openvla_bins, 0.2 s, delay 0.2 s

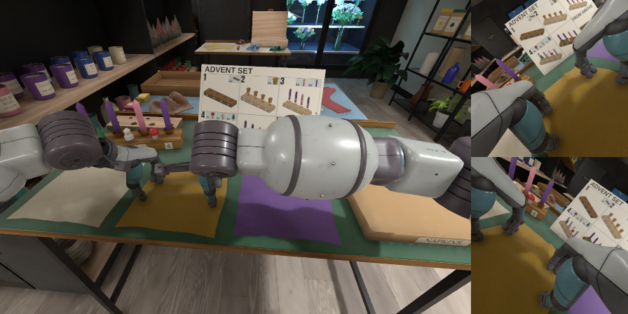R -63 97 578, 0 80 60, -6 -60 79, 50, tips 21 23 153, 30 93 155, 6 94 154. L -244 84 595, 0 80 61, -29 58 -76, 50, tips 21 -23 153, 30 -93 155, 5 -93 154. Base. Head 4 37. Camera 445, 0 -80 -60

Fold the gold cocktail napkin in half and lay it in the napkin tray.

128 128 128 128 128 128 78 128 133 127 128 126 127 128 126 127 128 128 128 128 128 128 85 128 127 128 128 129 128 128 129 128 128 128 128 128 128
